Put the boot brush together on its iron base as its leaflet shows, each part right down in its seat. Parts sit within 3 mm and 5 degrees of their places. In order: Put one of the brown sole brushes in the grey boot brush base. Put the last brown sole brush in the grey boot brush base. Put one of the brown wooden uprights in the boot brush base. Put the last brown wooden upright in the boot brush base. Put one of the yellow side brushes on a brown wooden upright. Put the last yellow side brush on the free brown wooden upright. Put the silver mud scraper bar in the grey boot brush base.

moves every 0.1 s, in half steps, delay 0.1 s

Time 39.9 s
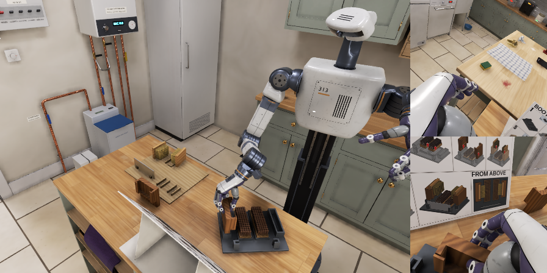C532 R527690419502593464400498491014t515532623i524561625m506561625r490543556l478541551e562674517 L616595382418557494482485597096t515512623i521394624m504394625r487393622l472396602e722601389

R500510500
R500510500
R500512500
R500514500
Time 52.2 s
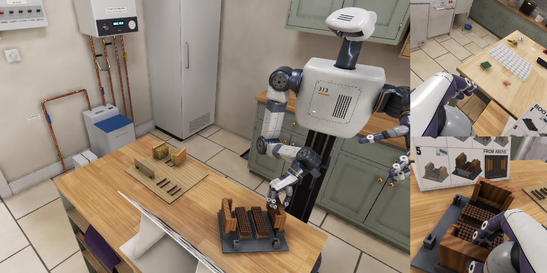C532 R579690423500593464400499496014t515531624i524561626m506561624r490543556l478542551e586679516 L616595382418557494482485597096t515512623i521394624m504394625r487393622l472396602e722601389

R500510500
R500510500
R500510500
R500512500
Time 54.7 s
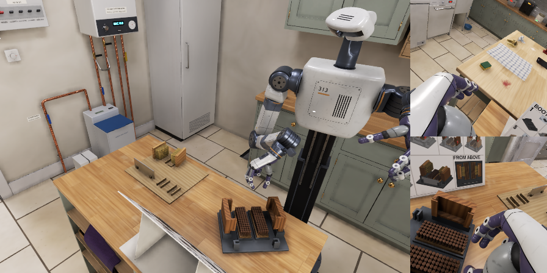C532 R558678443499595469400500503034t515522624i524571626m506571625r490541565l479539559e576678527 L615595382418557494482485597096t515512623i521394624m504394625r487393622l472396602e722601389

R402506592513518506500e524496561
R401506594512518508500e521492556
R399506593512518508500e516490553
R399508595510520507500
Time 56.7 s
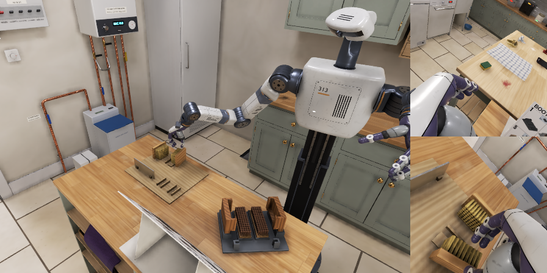C532 R470689525512599494412514545034t515522624i524571626m506571625r490540566l479539559e554662558 L616595382418557494482485597096t515512623i521394624m504394625r487393622l472396602e722601389

hold
R501514498t500494500i500507500m500506500
R501528498t500483500i500517500m500517500
R502540499
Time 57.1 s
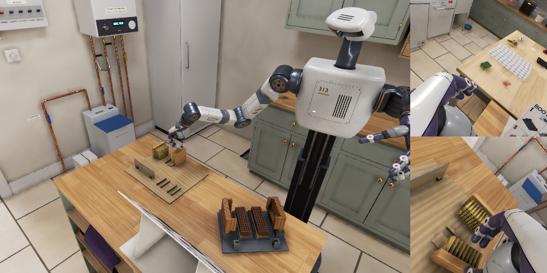C532 R470690525512599494412514545039t515520624i524574626m506574625r490540566l479539559e555663558 L616595382418557494482485597096t515512623i521394624m504394625r487393622l472396602e722601389

R502540501500498500500
R502536501
R500528500
Ri500501500
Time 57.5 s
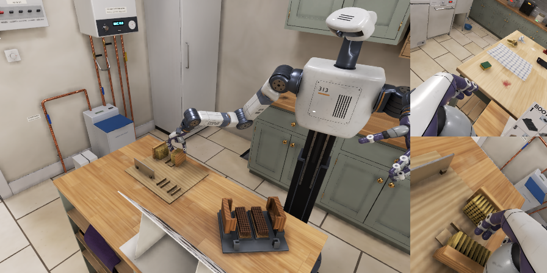C532 R471698525512599494412514545067t515505624i524588626m506588625r490540566l479539559e558664557 L616595382418557494482485597096t515512623i521394624m504394625r487393622l472396602e722601389

R500506500
hold
R500500500
hold
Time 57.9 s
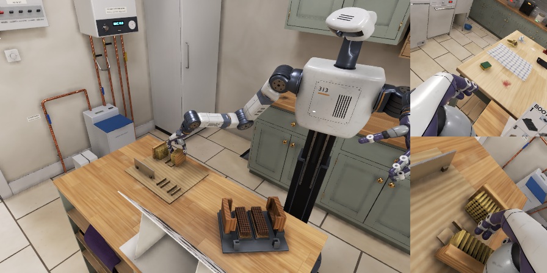C532 R470699525512599494412514545068t515505624i524588626m506588625r490540566l479539559e558665557 L616595382418557494482485597096t515512623i521394624m504394625r487393622l472396602e722601389

hold
Rt500507500i500495500m500494500
Rt500513500i500489500m500488500
Ri500489500m500488500
Rt500511500i500488500m500489500
Rt500503500i500498500m500499500
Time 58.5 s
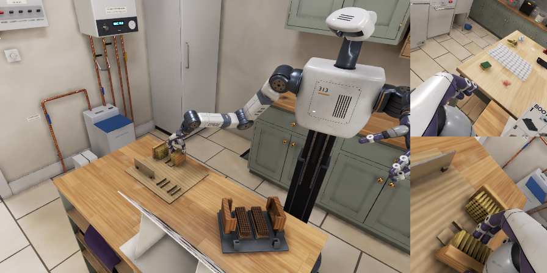C532 R470699525512599494412514545046t515516624i524578626m506577625r490540566l479539559e558665557 L616595382418557494482485597096t515512623i521394624m504394625r487393622l472396602e722601389

Rt501512498i499496499m500495499r500500498l500500498
Rt502524494i499491498m500491497r500500497
Rt502529492i499486497m500486496l501500497
R500496500r500500497
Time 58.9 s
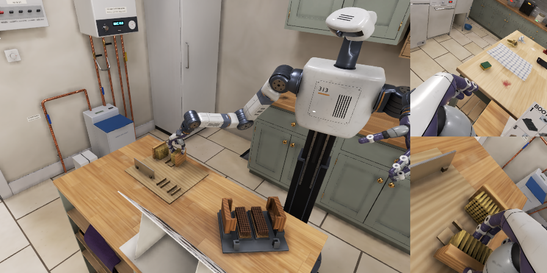C532 R470699525512599494412514545041t516520624i523577625m506576625r490540563l479539558e558665557 L616595382418557494482485597096t515512623i521394624m504394625r487393622l472396602e722601389

R500474500t502529492i499482497m500482495r500500497l501501498
R504448495l500500498
R522426475t502528492i498484497m499483495r500500497l500500498e482490503
R545422453500498500500t502526493i498486497m499486496l500500498
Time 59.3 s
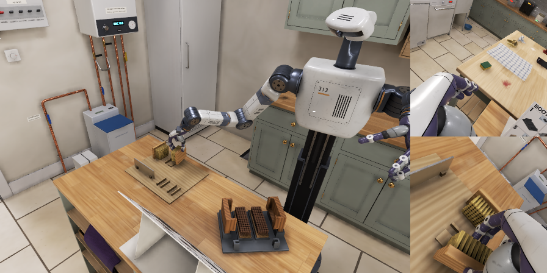C532 R472690523512599494412514545040t515520624i524575626m507575625r490540560l479540555e556663557 L616595382418557494482485597096t515512623i521394624m504394625r487393622l472396602e722601389

R570438427502494499500t502522495i499489498m499488497r500501497l500501498
R587458409504490499500t501520496m500489497l500501498
R597474399505486497500t501518496i499490498l500501498
R594476401505484497500t501517496i499491498m500490497r499501499e497512468
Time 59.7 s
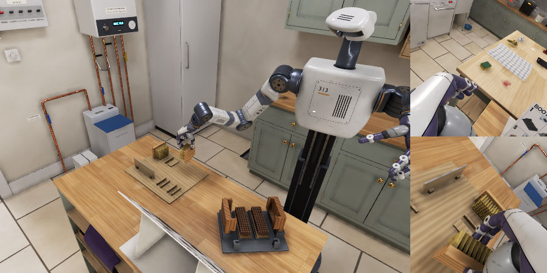C532 R485681509512599496409512541041t515519624i524575626m506575625r490541557l479541552e556665555 L616595382418557494482485597096t515512623i521394624m504394625r487393622l472396602e722601389

R580478413504484499500l500501499e469488493
R562482431502486499500t501518496r500501499e418432544
R554486443502488499500t502522495i499489498m499489497r500501499e384394560
R556488446503490497500t502524494i499488498m499487496r500502499e375380534
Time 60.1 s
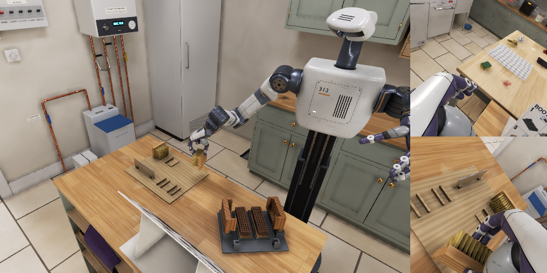C532 R501677493512599501406511531041t515519624i524575625m507575625r490542556l478542551e549661555 L616595382418557494482485597096t515512623i521394624m504394625r487393622l472396602e722601389

R559488440503490497500t502525494e385390495
R563486435503490497500e396398465
R561484437504490499500e408410444
R553486447502490499500e429424437
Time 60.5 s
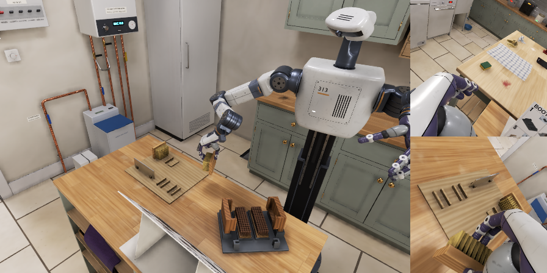C532 R512674481512599504404511525041t515519624i524575625m506575625r490543556l478542551e526639556 L616595382418557493482485597096t515512623i521394624m504394625r487393622l472396602e722601389

R547488454502492499500t502523495i499489498m500488497e442436437
R544488457503492497500e451442433
R543488454502492499500e457446427
R543488452502492499500e465450421
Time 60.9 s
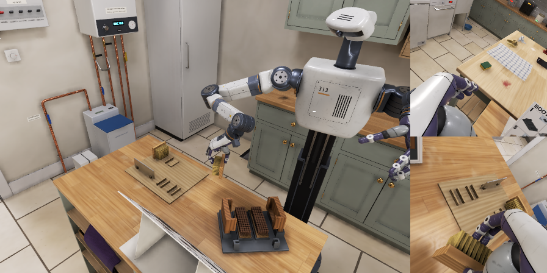C532 R523671470511599508402510518041t515519624i524575625m506575625r490543556l478542551e511624538 L616595382418557493482485597096t515512623i521394624m504394625r487393622l472396602e722601389

R546488449502492499500t501522495i499490498e473454417
R549486448502490499500t501521495m500489496e478454412
R551486446502490499500e487458404
R566482432504488501500e495456377
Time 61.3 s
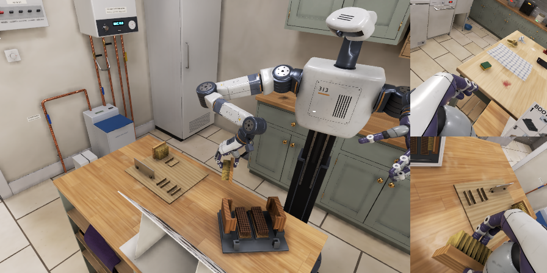C532 R532669461511599510401510513041t515519624i524575625m506575625r490543556l478542551e508617525 L616595382418557494482485597096t515512623i521394624m504394625r487393622l472396602e722601389

R582476414506484502500e510450347
R594472401506482502500t502522495e527440333
R600474396506482500500e545426334
R599474398506484502500e561416343
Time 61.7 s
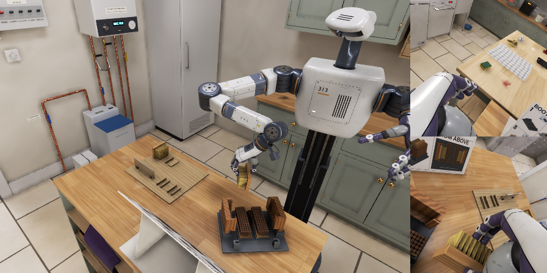C532 R548665444509599514400508503041t515519624i524575625m507575625r490543556l478542551e509607497 L615595382418557494482485597096t515512623i521394624m504394625r487393622l472396602e722601389

R596474401504488501500e578410358 Le500502500
R586490413502492501500e583418381
R572508427e585432404
R545530455501498498500e559460440
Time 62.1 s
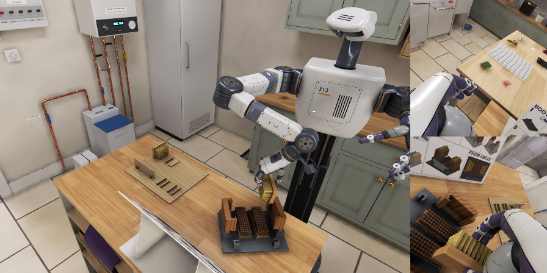C532 R566662425506598518400507496041t516519624i524575625m507575625r490543556l478542551e524590467 L616595382418557494482485597096t515512623i521394624m504394625r487393622l472396602e722601389

R519540478e532492470
R501530496
R497512503
hold
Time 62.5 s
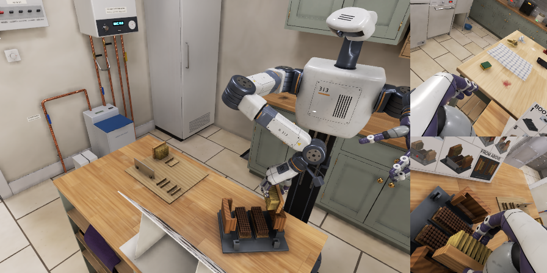C532 R570668421507598518400508495041t516519624i524575625m507575625r490543556l478542551e532586459 L616595382418557494482485597096t515512623i521394624m504394625r487393622l472396602e722601389

hold
hold
hold
hold
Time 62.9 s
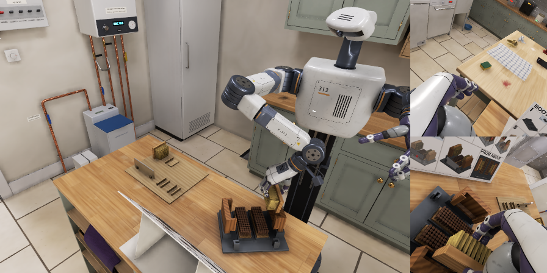C532 R571668421507598518400508495041t516519624i524575625m507575625r490543556l478542551e532586459 L616595382418557494482485597096t515512623i521394624m504394625r487393622l472396602e722601389

R499502502
R501504504499498498500
R501508504
R501510502
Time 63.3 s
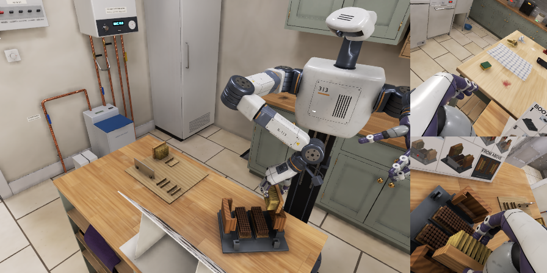C532 R571669422508598517401509494041t516519624i524575625m507575625r490543556l478542551e532587459 L616595382418557494482485597096t515512623i521394624m504394625r487393622l472396602e722601389

R500512500
R501512498
R502510499
R508506500501500498500
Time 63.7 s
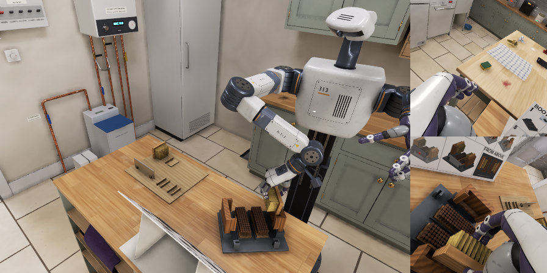C532 R571671422508598517401509494041t516519624i524575625m507575625r490543556l478542551e532588459 L616595382418557494482485597096t515512623i521394624m504394625r487393622l472396602e722601389

R509502497
R507500492498500499500
R501500488
R500500487498500499500
